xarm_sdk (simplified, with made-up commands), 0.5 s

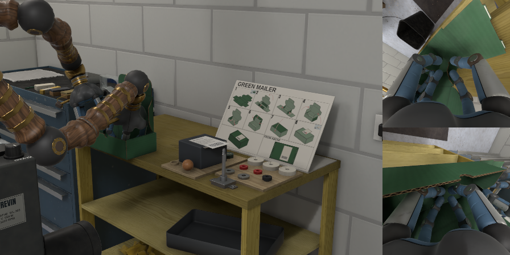R 756 -2 25, 11 49 -86, 58 67 46, 17, tips 0 -17 176, 19 0 178, 0 19 179, -21 0 179. L 739 135 53, 12 -45 -89, -4 89 -45, 34, tips 0 27 179, 27 0 179, 0 -27 179, -27 -1 178. Base. Camera -244 -1490 573, 64 72 -27, 74 -67 0
right.set_servo_cartesian([755.7, -2.2, 25.2, 152.2, -12.0, 145.3])
right.set_gripper_position(72)
right.move_thumb(0.0, -17.0, 176.5)
right.move_index(19.4, 0.0, 178.5)
right.move_middle(-0.4, 19.3, 178.6)
right.move_ring(-21.0, 0.5, 179.2)
left.set_servo_cartesian([739.4, 134.8, 53.1, -152.8, 5.1, -174.7])
left.set_gripper_position(149)
left.move_thumb(0.0, 27.1, 179.0)
left.move_index(27.4, 0.1, 178.7)
left.move_middle(-0.1, -26.7, 178.7)
left.move_ring(-26.7, -0.6, 178.3)
base.move(0.0, 0.0, 0.0)

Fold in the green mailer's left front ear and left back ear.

right.set_servo_cartesian([753.0, -2.8, 3.3, 153.0, -12.8, 144.9])
right.set_gripper_position(231)
right.move_thumb(0.0, -53.1, 188.5)
right.move_index(19.7, 0.0, 178.6)
right.move_middle(-0.4, 19.6, 178.7)
right.move_ring(-39.0, -11.6, 185.3)
left.set_servo_cartesian([742.8, 113.1, 56.1, -152.8, 6.6, -174.8])
left.set_gripper_position(154)
left.move_index(28.5, -0.1, 179.5)
left.move_middle(4.1, -28.2, 179.6)
left.move_ring(-26.2, -1.7, 178.2)
base.move(0.0, 0.1, 0.0)
